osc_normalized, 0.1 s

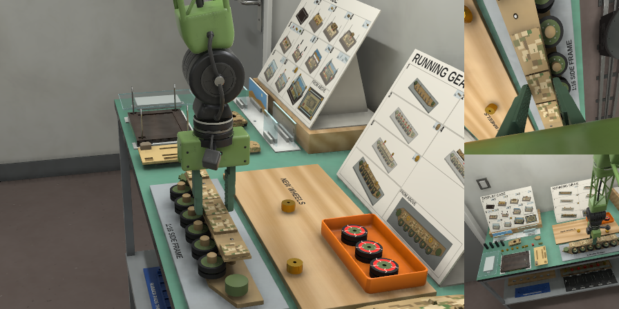R 798 -52 59, 0 0 -100, -100 2 0, 42. Base. Camera 559 -1020 580, 25 89 -39, 96 -27 0

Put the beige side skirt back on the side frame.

[0.000, 0.000, -0.012, 0.000, 0.000, 0.000, 0.39, 0.000, 0.000, 0.000]
